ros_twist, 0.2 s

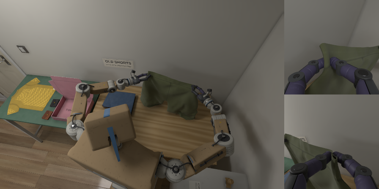R 650 -259 1231, 67 74 -7, 69 -66 -31, 0, tips 0 -6 147, 0 8 148. L 642 85 1233, 73 -68 -7, -63 -71 31, 0, tips 0 4 146, 0 -12 148. Base. Camera -160 -236 2144, 54 27 -80, 38 -92 -5

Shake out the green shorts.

right_twist: {linear: {x: -0.068, y: 0.001, z: -0.082}, angular: {x: -0.06, y: 0.06, z: 0.14}}
right_gripper: {position: 0.000}
right_thumb: {thumb_x: 0.000, thumb_y: 0.000, thumb_z: 0.000}
right_index: {index_x: 0.000, index_y: 0.000, index_z: 0.000}
left_twist: {linear: {x: -0.064, y: -0.003, z: -0.080}, angular: {x: 0.03, y: 0.03, z: -0.15}}
left_gripper: {position: 0.000}
left_thumb: {thumb_x: 0.000, thumb_y: 0.000, thumb_z: 0.000}
left_index: {index_x: 0.000, index_y: 0.000, index_z: 0.000}
cmd_vel: {linear: {x: 0.000, y: 0.000}, angular: {z: 0.00}}
